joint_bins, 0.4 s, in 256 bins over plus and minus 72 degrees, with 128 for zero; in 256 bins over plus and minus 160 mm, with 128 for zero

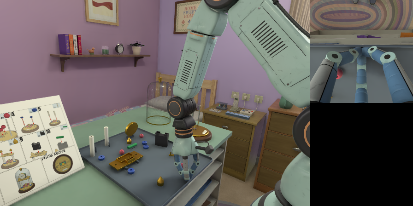R joints 2 32 130 -2 25 -64, 315 -17 872, -19 -1 -98, 44 89 -9, 0, tips 0 -5 146, 5 5 146, -6 4 147. Torso joints 316. Base. Camera 11 486 1298, 66 -70 -27, -72 -69 3

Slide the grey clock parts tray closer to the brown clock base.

128 128 129 127 128 129 9 128 128 128 128 128 128 128 128 128 128 128 128 128
